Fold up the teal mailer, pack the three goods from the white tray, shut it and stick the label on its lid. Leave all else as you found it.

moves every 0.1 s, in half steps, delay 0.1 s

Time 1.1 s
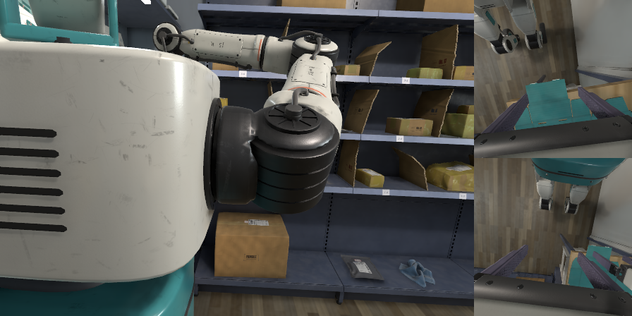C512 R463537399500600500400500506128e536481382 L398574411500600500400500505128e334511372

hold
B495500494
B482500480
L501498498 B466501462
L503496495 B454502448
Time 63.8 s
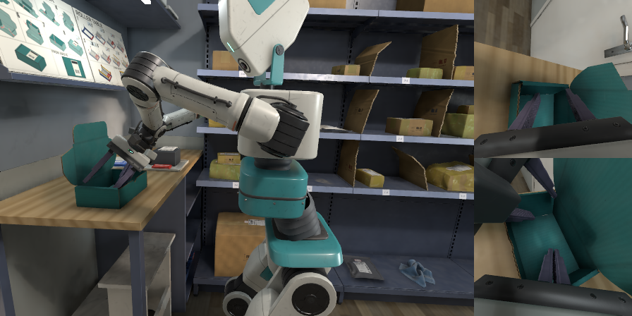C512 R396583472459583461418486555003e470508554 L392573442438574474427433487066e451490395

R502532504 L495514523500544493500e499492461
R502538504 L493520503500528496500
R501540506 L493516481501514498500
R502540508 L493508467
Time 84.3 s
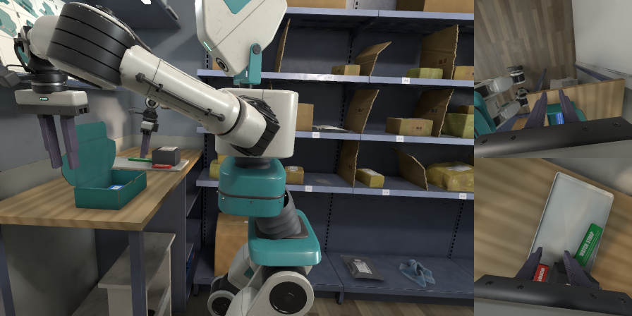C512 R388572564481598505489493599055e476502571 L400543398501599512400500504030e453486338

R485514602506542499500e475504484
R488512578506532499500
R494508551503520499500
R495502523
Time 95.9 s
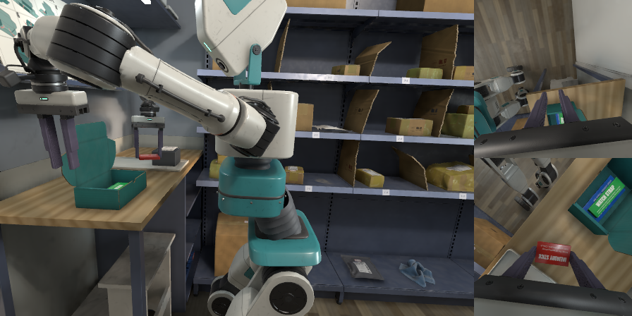C512 R407564519503599488416496446083e470499566 L400543398501599512400500504030e453486338

R486490380506440509500
R486492380505442508500e437480424
R484494380506444506500e439480414
R480496383507444504500e441490406
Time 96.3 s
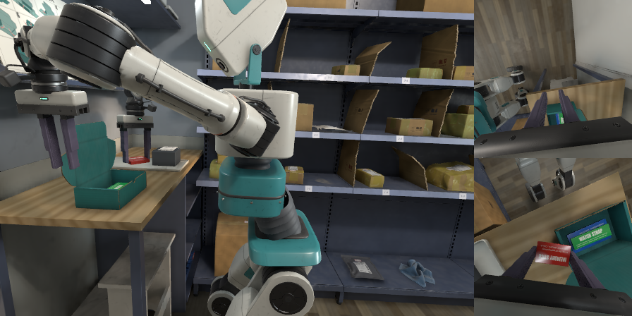C512 R405562492501600494448495415083e455495551 L400543398501599512400500504030e453486338

R474504388505448503500e446498399
R469510400505454503500
R474512426503466502500
R482512453502478501500
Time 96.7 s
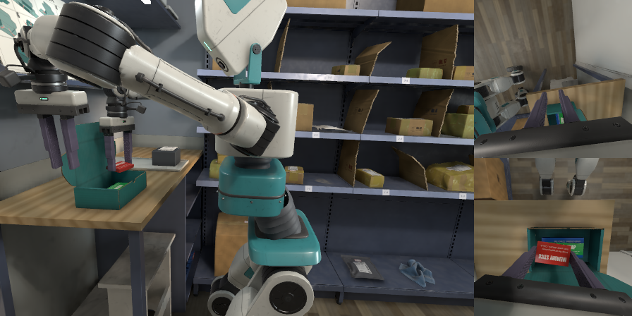C512 R399562467501600499486499401083e443494528 L400543398501599512400500504030e453486338

R490506479499490502500
hold
hold
hold
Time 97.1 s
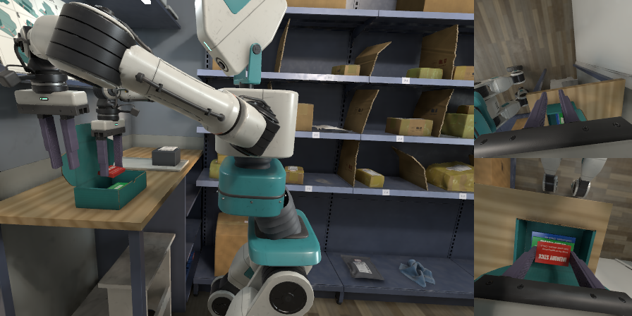C512 R397564461500600500496500400083e441496522 L400543398501599512400500504030e453486338

R500500500
hold
hold
R499530502
R497556501
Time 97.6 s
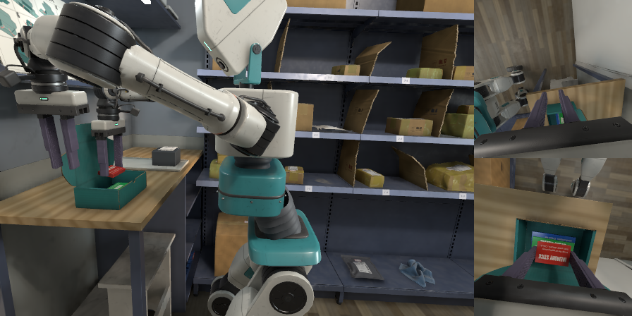C512 R397564461500600500496500400083e441496522 L400543398501599512400500504030e453486338

R499552502
R500534500
R500528500
R500528500500502500513
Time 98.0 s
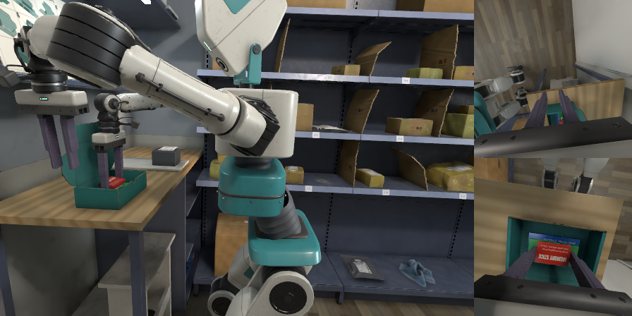C512 R396575461500600500496500400083e440501522 L400543398501599512400500504030e453486338

R500518500
hold
hold
hold
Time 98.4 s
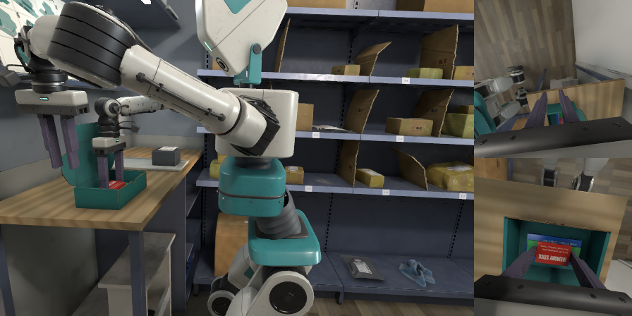C512 R397578461500600500495500400095e440502522 L400543398501599512400500504030e453486338

hold
hold
hold
R500480500 L497498505
R500462500 L492496512497500501500
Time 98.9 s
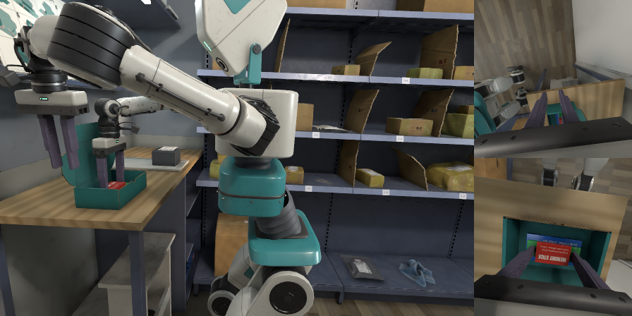C512 R397577461500600500495500400096e440503522 L400543398501599512400500504030e453486338

R499454502 L486494522494500501500
R501456503 L479490529494500501500
R501462513500510500500 L477490533494500501500
R504468527501526503487 L477490533494500501500
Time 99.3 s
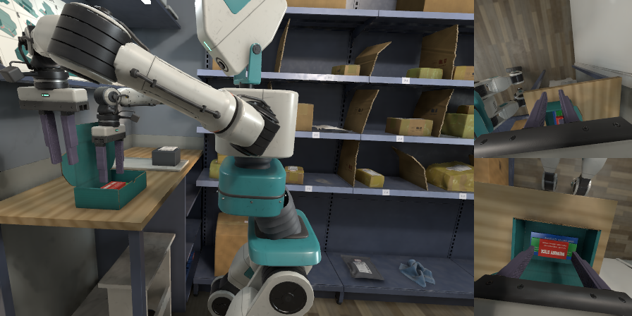C512 R397568462500600500494500400096e441498522 L397542403500600509400500504030e450484343

R512460548500544504500 L476488534494500501500
R516446567498560506464e535460565 L475486536495500504500
R519436578498568506500e544454568 L475486536495500504500
R521432582498570506460 L476486534493500503500
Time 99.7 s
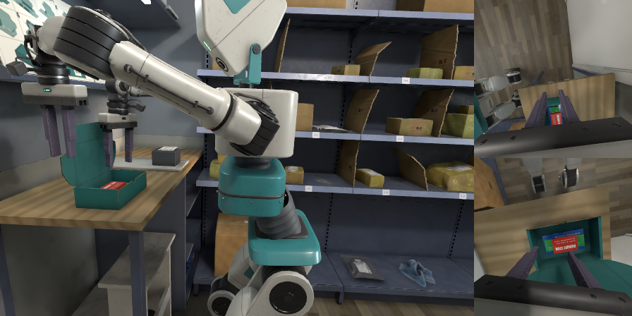C512 R399557474495600500458498409064e445492532 L391539411499600505400499504030e445482354

R515432581497574505500 L477488533492500502500
R503434578498576503490 L476490534492500502500
R481440566500578500500 L474492533492500502500
R458448554501578498500 L474494533492500502500
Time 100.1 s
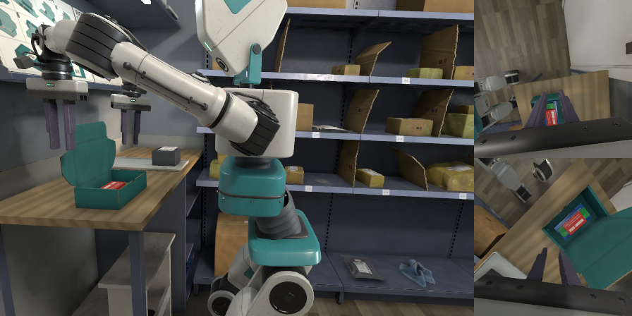C512 R401542491492600502416494447029e456484545 L386536418498600498400498505030e441481366

R437466536505572496500 L475498532493500500500
R427484518506564494500 L478502531493500500500
R436498504506546494500 L483506523493500500500
R454504497504526498500 L489506514
